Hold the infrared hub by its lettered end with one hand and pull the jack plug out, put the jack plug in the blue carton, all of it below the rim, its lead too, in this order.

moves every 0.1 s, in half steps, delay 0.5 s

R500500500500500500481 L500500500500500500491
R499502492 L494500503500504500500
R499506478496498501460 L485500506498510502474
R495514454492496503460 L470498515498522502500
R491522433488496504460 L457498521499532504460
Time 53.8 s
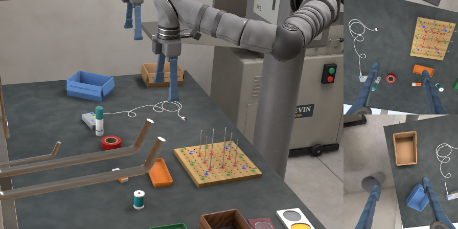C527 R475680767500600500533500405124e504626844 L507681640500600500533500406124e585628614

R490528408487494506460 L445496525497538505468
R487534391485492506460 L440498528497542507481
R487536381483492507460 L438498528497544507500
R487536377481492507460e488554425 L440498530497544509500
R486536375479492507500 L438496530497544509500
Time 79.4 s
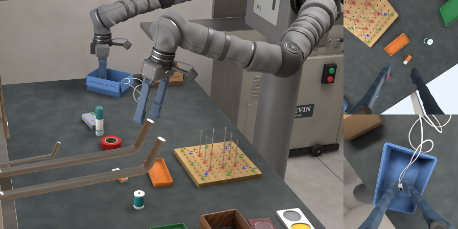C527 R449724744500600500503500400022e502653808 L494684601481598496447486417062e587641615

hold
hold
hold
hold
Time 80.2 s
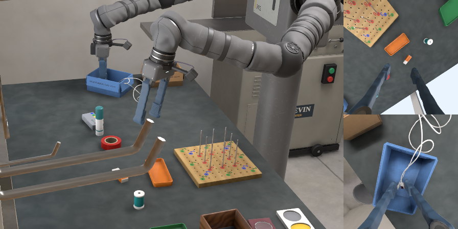C527 R449724744500600500503500400022e502653808 L494684601481598496447486417062e587641615

hold
hold
hold
hold
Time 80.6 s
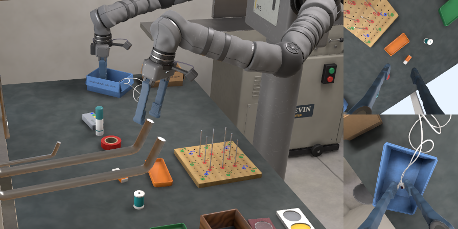C527 R449724744500600500503500400022e502653808 L494684601481598496447486417062e587641615

hold
hold
hold
hold
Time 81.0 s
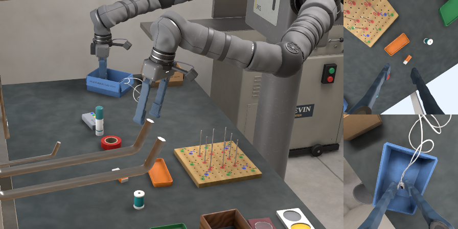C527 R449724744500600500503500400022e502653808 L494684601481598496447486417062e587641615

R500484500
R500464500
R500434500
R500412500
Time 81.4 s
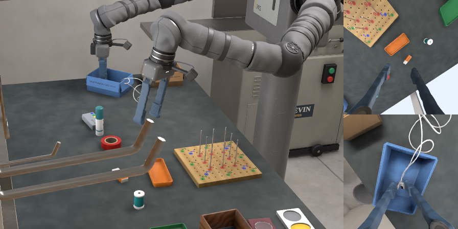C527 R449724744500600500503500400022e502653808 L494684601481598496447486417062e587641615

R507398495
R520398487502500500503
R552420468
R581446449502500500505
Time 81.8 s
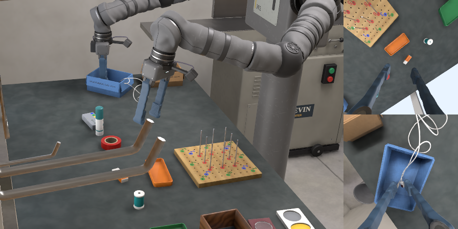C527 R449719744500600500503500400022e501651809 L494684601481598496447486417062e587641615

R603470433
R610480428
R606486431
R598490438
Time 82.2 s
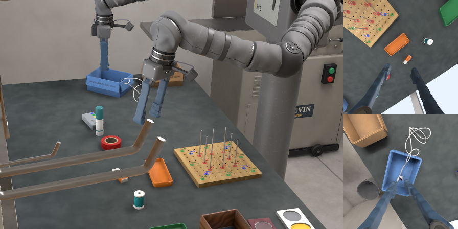C527 R452702742499600500503500400022e499642811 L494684601481598496447486417062e587641615

R577492451
R555494465500500498503
R531498481
hold
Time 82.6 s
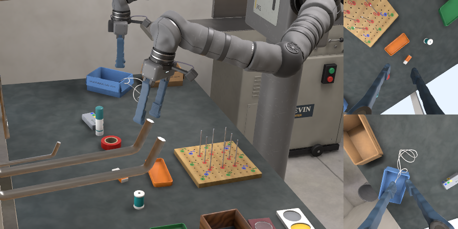C527 R470697730499600500503500400027e498639809 L494684601481598496447486417062e586641615

hold
hold
hold
hold
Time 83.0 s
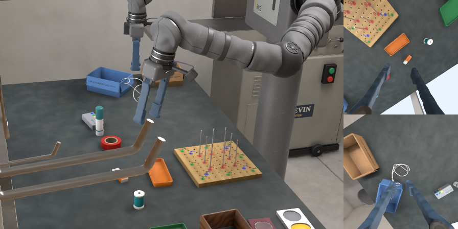C527 R481696723499600500503500400030e498637805 L494684601481598496446486417062e586641615

hold
R502502500500492500500
R504504501500482500500e502516502
R508508501500470500500
R510510500500462500500
R511512502500458500500
R512512500500456500500
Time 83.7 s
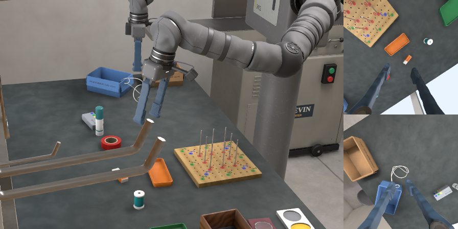C527 R481696723500600500503500400030e498637805 L494684601481598496447486417062e587641615

R512514502500456500500
R512512502500454500500
R511512502500454500500
R511512502500456500500
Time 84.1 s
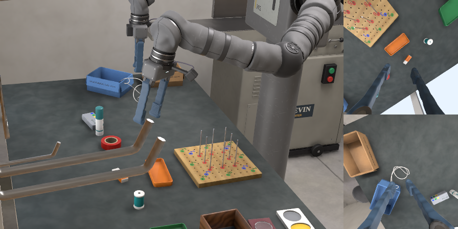C527 R482697723500600500517500402030e499640805 L494684601481598496447486417062e587641615

R512512500500456500500e506526499
R512512500500456500500e508528499
R512514500500456500500
R510512500500456500500
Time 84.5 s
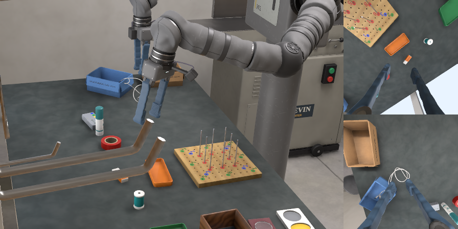C527 R485700724500600500546500411030e499644806 L494684601481598496447486417062e587641615

R512512502500456500500
R512512502500456500500
R512512502500456500500
R511514502502456500500
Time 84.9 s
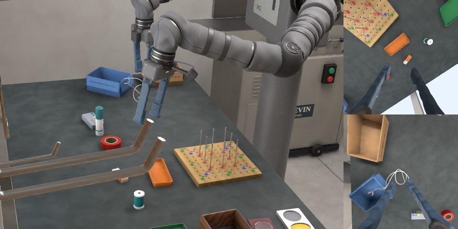C527 R487702724500600500568500427030e501648806 L494684601481598496447486417062e587641615

R510518500500456500500e510528496
R510528500500456500500e514536498
R508548501500462500500e520550499
R504564501500470500500e524554498
